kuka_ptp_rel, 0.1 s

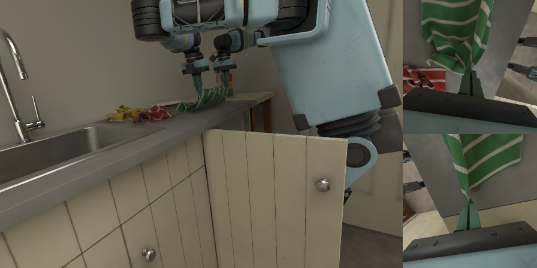R joints 114 44 -95 115 93 -87 -19, 430 -182 1008, 0 0 -100, 100 -2 0, 3. L joints 112 28 -92 107 94 -83 -13, 437 68 1008, 0 -9 -100, -100 2 0, 2. Torso joints 467. Base. Camera -90 838 1064, 56 -79 -26, -83 -55 -12

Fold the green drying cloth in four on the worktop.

R: PTP_REL {A1 -0.23, A2 0.35, A3 -0.73, A4 1.60, A5 -0.72, A6 0.76, A7 1.26}
R: GRIP(0.0)
L: PTP_REL {A1 -0.40, A2 0.32, A3 -0.44, A4 1.75, A5 -0.79, A6 0.52, A7 1.44}
L: GRIP(0.0)
